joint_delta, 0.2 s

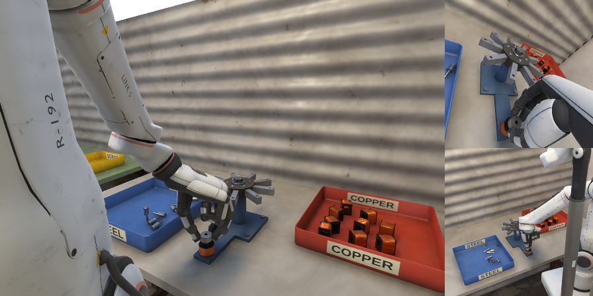R joints -48 -10 142 -65 57 93, 395 193 69, 0 0 -100, 90 -43 0, 23, tips 21 44 176, 34 88 178, 8 88 178, -14 60 80, -31 60 73. Torso joints 519. Base. Camera 33 -207 414, 71 66 -24, 67 -74 -3

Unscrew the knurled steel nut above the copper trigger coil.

R499505498499505509502t500499500i500502500m500501500r500499500l500499500 B500500500
